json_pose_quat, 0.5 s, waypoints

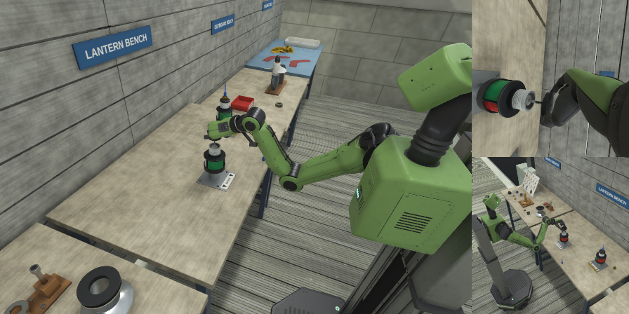R 623 -293 225, 40 -66 -64, 85 52 -1, 33, tips 15 13 124, 15 78 126, 6 45 63, -10 43 55. Base. Camera 345 549 778, 17 -79 -59, -97 -25 5
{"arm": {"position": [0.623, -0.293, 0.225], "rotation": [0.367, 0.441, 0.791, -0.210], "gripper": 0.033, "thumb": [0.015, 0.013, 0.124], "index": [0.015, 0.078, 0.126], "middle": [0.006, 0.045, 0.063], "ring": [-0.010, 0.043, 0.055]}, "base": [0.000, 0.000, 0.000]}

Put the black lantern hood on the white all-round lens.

{"arm": {"position": [0.623, -0.293, 0.209], "rotation": [0.359, 0.434, 0.797, -0.216], "gripper": 0.018, "thumb": [0.015, 0.028, 0.122], "index": [0.016, 0.063, 0.122], "ring": [-0.010, 0.043, 0.056]}}
